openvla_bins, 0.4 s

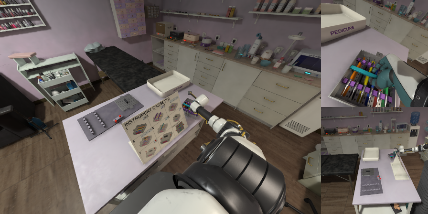R 279 -7 947, -28 53 80, 59 -56 58, 9, tips 15 30 125, 15 63 125, 7 44 72, -10 41 64, -22 40 57. Base. Head -40 45. Camera 713, 0 -70 -71

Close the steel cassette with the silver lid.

127 94 110 128 128 128 43 128 124 128 128 132 128 127 128 130 128 127 129 129 127 129 128 128 128 128 128
